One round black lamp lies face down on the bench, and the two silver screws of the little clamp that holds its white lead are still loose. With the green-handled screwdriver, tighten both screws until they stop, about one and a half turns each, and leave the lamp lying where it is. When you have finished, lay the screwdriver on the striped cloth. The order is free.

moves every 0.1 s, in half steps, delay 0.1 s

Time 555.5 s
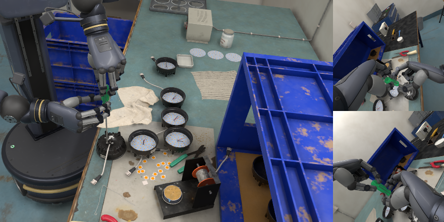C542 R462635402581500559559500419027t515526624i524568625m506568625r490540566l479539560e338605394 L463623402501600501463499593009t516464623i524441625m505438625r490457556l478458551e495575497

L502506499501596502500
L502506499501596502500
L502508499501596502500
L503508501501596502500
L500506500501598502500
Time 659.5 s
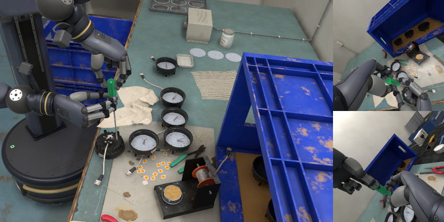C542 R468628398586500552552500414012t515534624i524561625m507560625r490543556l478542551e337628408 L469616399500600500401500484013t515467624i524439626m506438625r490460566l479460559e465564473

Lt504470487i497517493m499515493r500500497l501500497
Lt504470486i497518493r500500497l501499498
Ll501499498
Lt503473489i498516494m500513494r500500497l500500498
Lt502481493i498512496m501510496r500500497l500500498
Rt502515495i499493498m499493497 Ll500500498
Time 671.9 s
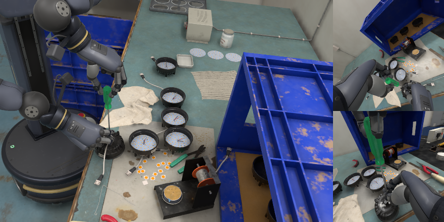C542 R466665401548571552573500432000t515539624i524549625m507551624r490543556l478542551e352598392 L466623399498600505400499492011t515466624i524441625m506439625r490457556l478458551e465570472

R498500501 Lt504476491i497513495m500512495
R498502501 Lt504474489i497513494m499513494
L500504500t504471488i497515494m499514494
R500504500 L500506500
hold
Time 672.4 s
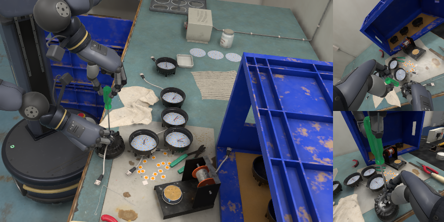C542 R466665401548571552573500432000t516540624i524550625m506552625r490543556l478542551e352598392 L466623399498600505400499492011t514466624i524441625m506439625r490457556l478458550e465571472

R500500500 L500500500t505472488
hold
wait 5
L500502500
L501502502
R501502502 Lt504473489
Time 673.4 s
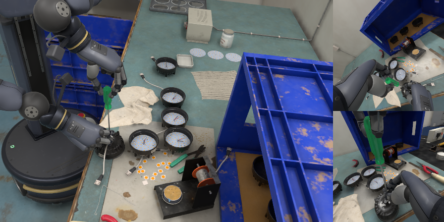C542 R466665401548571552573500432000t516540624i524550625m506552625r490543556l478542551e352598392 L466623399498600505400499492011t515466624i524441625m506439625r490457556l478458550e465571472

R504502502i497492497 L503502501
L503502501
hold
R504500502 L503502501
L503502501
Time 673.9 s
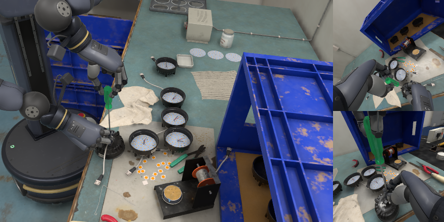C542 R466665402548571552573500432000t516540624i524550626m506552625r490543556l478542551e352598392 L466623399498600505400499492011t515466624i524441625m506439625r490457556l478458550e465571472

R504502502 L503502501
L501502502t505474489i497514495m499513494
L501504502500502500500
L501504502500516500500
L503504501499532503500
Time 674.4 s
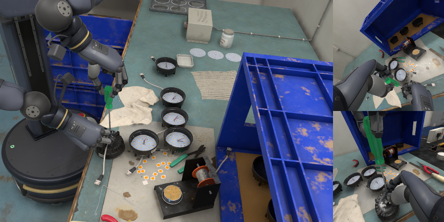C542 R466665402548571552573500432000t516540625i523550625m506551625r490543556l478542551e353599393 L467623399499600505400499496011t515466624i524441625m506439625r490457556l478458550e467570473

L503504501499538503500
L503504501499540503500t503475490
R501502502 L500504500499540503500
Rt501512495m500498500 L500504500499540503500
L500504500498542501500e534492526
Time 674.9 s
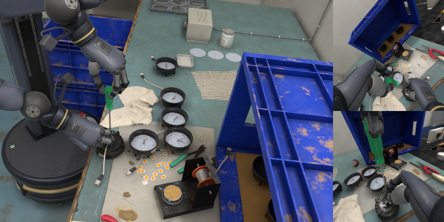C542 R466665402548571552573500432000t516540625i523550626m506551624r490543556l478542551e353599393 L467623399498600505404497528011t516466624i524441625m506439625r490457556l478458550e475570478

L500504500498542501500
L501504502499540503500
L500504500499538503500
R502504499 L502504499501524502500
L500506500t502476490
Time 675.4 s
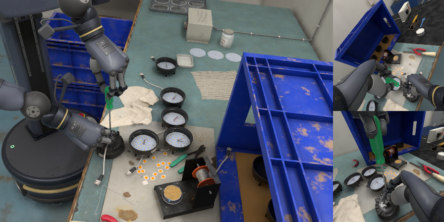C542 R466665402548571552573500432000t516539624i523550625m506550625r490543556l478542551e353599393 L467623399498600504419496559011t516466624i524441625m506439625r490457556l478458550e483569485

R499504498t499513495 L499506498500502500500
R499506498 L499508498
hold
hold
L501506502500470500500
L502506499501442497500
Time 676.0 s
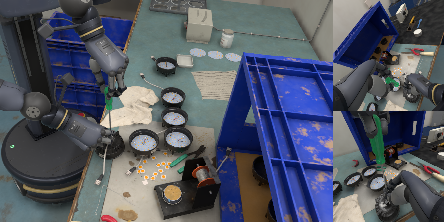C542 R466665402548570552573500432000t516539624i523550625m506550625r490543556l478542551e353599393 L466623399499600504420496560011t516466624i524441625m506439625r490457556l478458550e484569485

L499506498502428496500e440502453
L499506498502432496500t502476491
R499504498 L500506500502474499500
L500506500501522502500
L504506502499548503500
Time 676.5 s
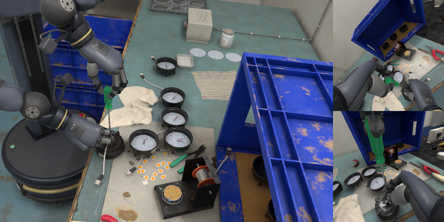C542 R466665402548570552574500432000t516539624i523550625m506551625r490543556l478542551e353599393 L466623399498600505402498518011t515466624i524442625m506439624r490457556l478458550e473570477

L503506501499546503500
L500506500500510500500e508498504
Rt498513496m500499500 L499506498500472500500e477496484
L499506498501452497500
R498502497 L500502500501454497500t502479492i497512495m500511495
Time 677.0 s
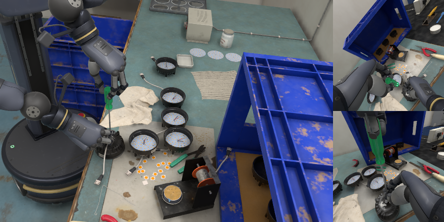C542 R466666402548571552574500432000t516539624i523550625m506551625r490543556l478542551e353599393 L466623399498600504406497534011t515466624i524442625m506439625r490457556l478458550e477569479

L500504500500490500500t503476491i497513495m500512495
L503504501501528502500
L503502501499548503500
L502504499499546503500
L500504500500512500500
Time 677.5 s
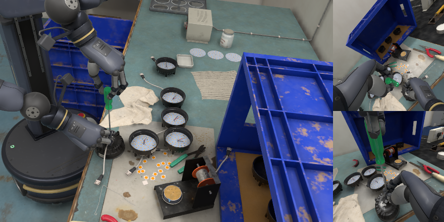C542 R466666402548571552573500432000t515539625i523550626m506551625r490543556l478542551e352599392 L466623399498600504408497538011t514466624i524442625m506439625r490457556l478458550e479569481

L499504498501472497500
R498502497 L499504498501452497500e460498471
L499504498502456499500
L500504500500490500500
L501504502500528500500
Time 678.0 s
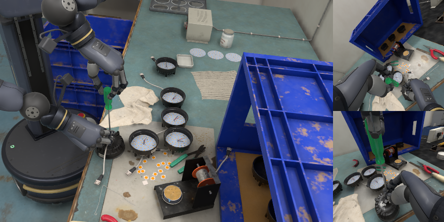C542 R466666402548570552574500432000t515539624i524550626m506551625r490543556l478542551e353599393 L466623399498600505402497517011t514466624i524442625m506439625r490457556l478458550e472569476

R499502498 L504502502499548503500t504477491i497512495
L503504501499550503500
L500504500499540503500
R498504497 L499504498500526500500
L499504498500514500500t504476490i498514494
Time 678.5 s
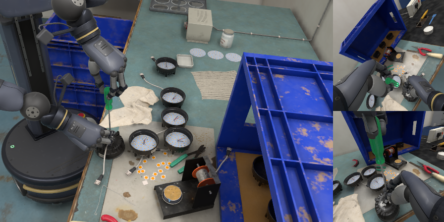C542 R466666402548571552573500432000t515540624i524551626m506551625r490543556l478542551e352599393 L466623399498600505414496550011t515467624i523441625m506439625r490457556l478458550e481569483

hold
hold
L503504501
hold
R499502498 L501504509497500499500t502475490i496514494m500512494
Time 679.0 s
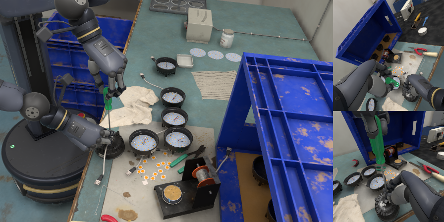C542 R466666402548570552573500432000t516540624i524551626m506551625r490543556l478542551e352599393 L466623399498600505416496553011t516466624i525442625m506439625r490457556l478458550e481569483

R498502501 L501504516494500499500
L500504519493500497500
R498502501 L500506519496506498500
L500506512497540499500e536496536
L501506504500576500500e549500552
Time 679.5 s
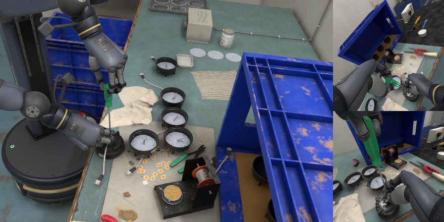C542 R466666402548571552573500432000t515540624i524551626m506552625r490543556l478542551e352600393 L466623403500600500418500558011t516466624i523441625m506439624r490457556l478458550e485569486

L502506503500594500500
L501506502500598500500
R499502498 L503506501500596500500e534518545
L502506499500590500500e523512531
L502508499500586500500
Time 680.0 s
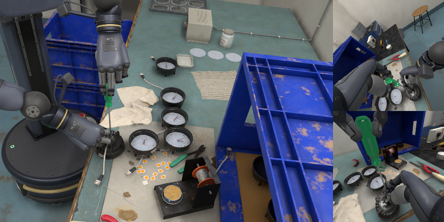C542 R466666402548571552573500432000t516540624i524551626m506552626r490543556l478542551e352600393 L466623403500600500495500600011t517466624i523441625m506439624r490457556l478458550e497572501

L503508501500584500500t500474490
Rt498511495i497490496m500497498 L503506501501584502500
L502506499501586502500
L501508497500588500500
L500508500500592500500
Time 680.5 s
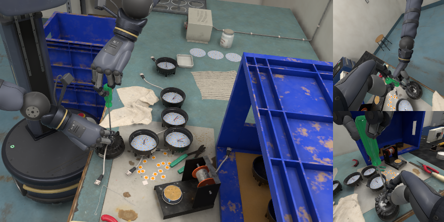C542 R466666402548571552573500432000t514541624i523552626m506553625r490543556l478542551e352599393 L466623403501600500566499575011t516466624i523441625m506439624r490457556l478458550e494580497

L500508500501594502500
Rt500510497i498489496 L500508500501584502500
L500508500500568500500
L500508500500558500500
L501506502500546500500t499474490
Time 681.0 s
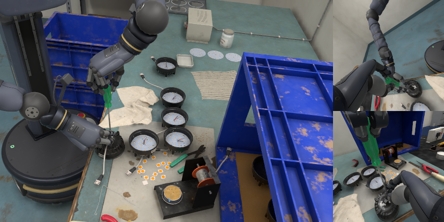C542 R466666402548571552573500432000t514541624i525552626m506553626r490543556l478542551e352599393 L466623403500600500598500521011t516466624i523441625m506439624r490457556l478458550e481581483

L500506500500526500500
Rt501510496i496488495m500495498
hold
L504506502502500499500
Rt502510496i497489496 Lt499476490
